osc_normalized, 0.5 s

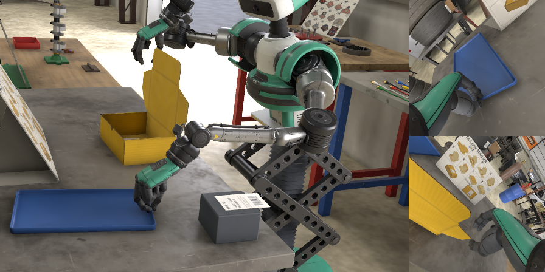R 475 -143 249, 1 -14 -99, 100 8 0, 28, tips 15 26 124, 23 68 125, 6 69 125, -10 40 66, -21 40 59. L 623 450 17, -1 -1 -100, -100 5 1, 0, tips 15 -37 124, 22 -49 124, 7 -51 124, -10 -43 56, -22 -41 51. Base. Camera 1019 1712 688, -36 -87 -34, -93 35 9

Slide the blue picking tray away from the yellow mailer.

[0.000, 0.000, 0.000, 0.000, 0.000, 0.000, 0.42, 0.000, 0.000, 0.000, 0.000, 0.000, 0.000, 0.000, 0.000, 0.000, 0.000, 0.000, 0.000, 0.000, 0.000, 0.000, 0.029, 0.008, 0.000, 0.000, 0.000, 0.000, 0.93, -0.017, 0.131, 0.041, 0.004, -0.044, 0.011, 0.008, -0.065, 0.022, 0.000, 0.000, 0.000, 0.000, 0.000, 0.000, 0.000, 0.000, 0.000]
